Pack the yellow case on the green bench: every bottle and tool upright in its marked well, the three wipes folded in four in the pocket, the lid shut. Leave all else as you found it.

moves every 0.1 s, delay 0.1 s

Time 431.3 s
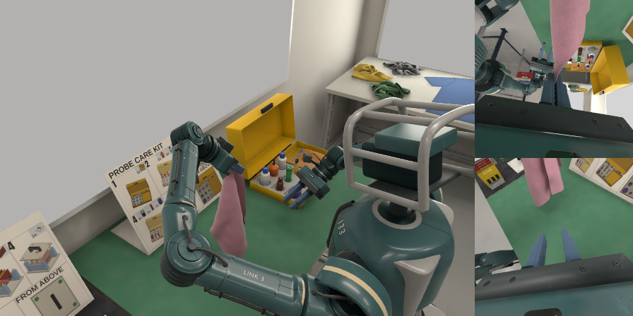C534 R539700483426561471464500593028e650663525 L503654464559571539445500584002e477636371

R480496497501511497500
R479496495501511497500
R480497494501512497500
R481498493501512498500
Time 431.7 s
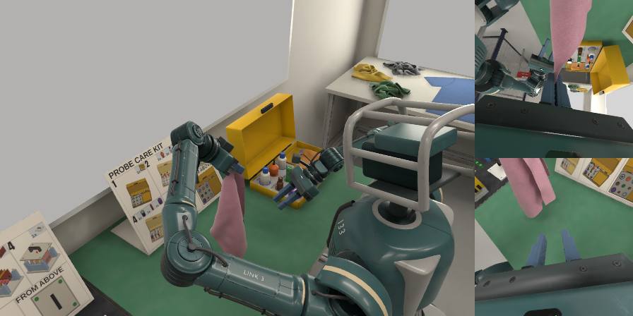C534 R530698481425565485480500598028e634661530 L503654464559571539445500584002e477636371

R481498492501512498500
R482499491500512498500
R483499490500512498500e456493501
R484499489500511498500e454492496
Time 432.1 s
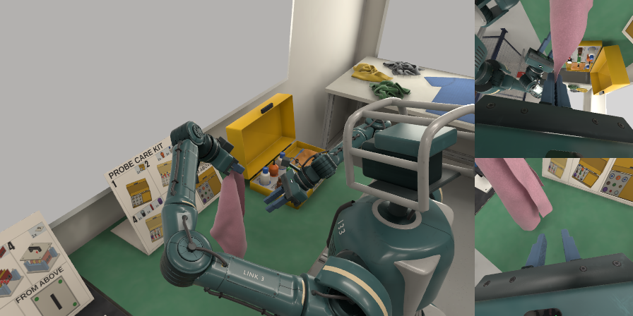C534 R522698477426567499498500600028e614659532 L503654464559571539445500584002e477636371

R484499489500511498500e456495495
R487500491500509499500e464496493
R490501493500507499500
R493500496500505499500
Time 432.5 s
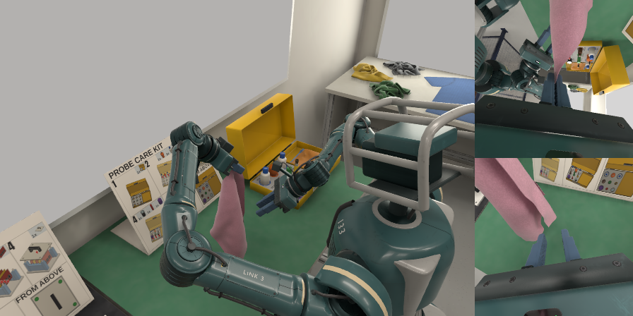C534 R516698473428569509512500599028e598657529 L503654464559571539445500584002e477636371

R496499497500503499500
hold
hold
hold
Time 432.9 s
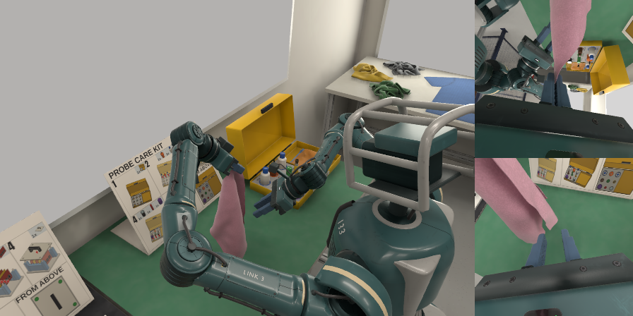C534 R515697472429570511515500599028e595656529 L503654464559571539445500584002e477636371

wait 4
R498501500
R497502500
R495504500
R494505500
